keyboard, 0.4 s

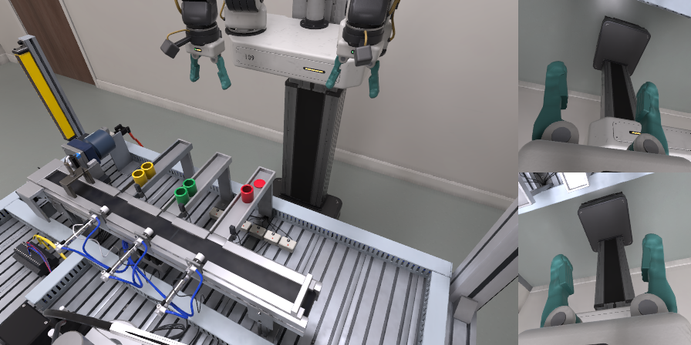R -121 324 647, 0 100 0, -88 0 47, 72. L 178 300 556, 0 100 0, -88 0 47, 72. Camera 1468, -2 69 72, 100 3 0

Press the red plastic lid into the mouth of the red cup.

R> a1 L> a21 f11 s7 k1 e12 j3 x4
